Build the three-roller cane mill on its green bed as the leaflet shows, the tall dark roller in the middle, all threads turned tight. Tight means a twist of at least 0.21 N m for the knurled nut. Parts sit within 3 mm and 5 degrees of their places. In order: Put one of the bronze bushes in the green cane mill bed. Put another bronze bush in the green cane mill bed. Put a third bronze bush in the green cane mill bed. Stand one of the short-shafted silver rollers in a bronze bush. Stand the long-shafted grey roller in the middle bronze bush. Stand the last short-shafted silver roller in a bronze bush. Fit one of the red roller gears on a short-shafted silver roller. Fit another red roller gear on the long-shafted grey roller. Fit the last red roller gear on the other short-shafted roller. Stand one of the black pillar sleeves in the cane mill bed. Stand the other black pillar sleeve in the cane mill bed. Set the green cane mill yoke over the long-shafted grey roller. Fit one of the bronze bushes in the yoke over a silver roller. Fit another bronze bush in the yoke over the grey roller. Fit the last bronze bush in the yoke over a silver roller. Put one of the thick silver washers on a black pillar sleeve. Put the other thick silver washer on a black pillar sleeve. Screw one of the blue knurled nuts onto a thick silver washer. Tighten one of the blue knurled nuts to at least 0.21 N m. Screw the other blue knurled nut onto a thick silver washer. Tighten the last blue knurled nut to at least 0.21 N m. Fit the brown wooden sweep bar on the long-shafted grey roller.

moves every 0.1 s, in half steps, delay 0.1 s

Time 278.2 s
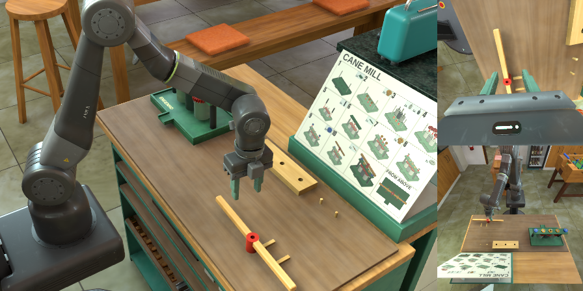C539 R517722472500600501588500547052e446603482

R515546421498492498500
R509544445498494500500
R504540468498496500500
R502524486
hold
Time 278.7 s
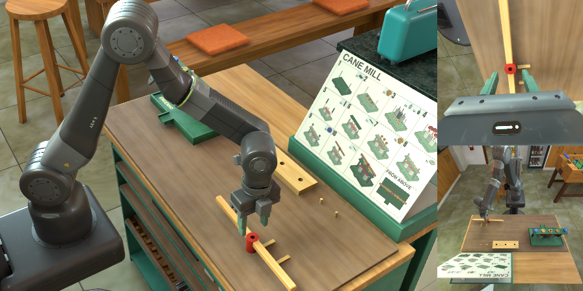C539 R520732461500600500586500550052e456608477

hold
hold
hold
hold
R496498503
hold
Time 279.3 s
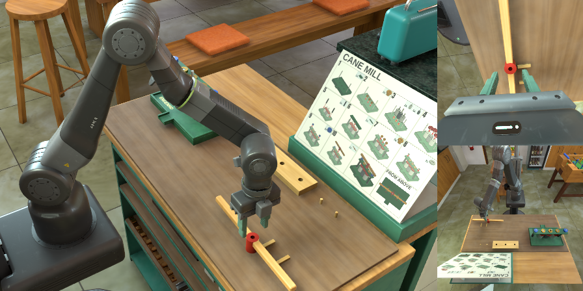C539 R520732461500600499586500550052e455608477

hold
hold
R498522502
R500544500
R500548500
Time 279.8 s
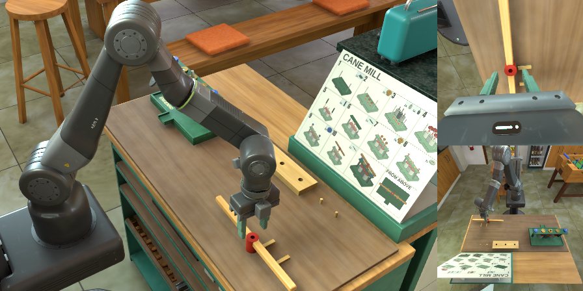C539 R520736461500600499586500550052e458610477

R498538500
R498530502
R498526502
R496516500
R496504500
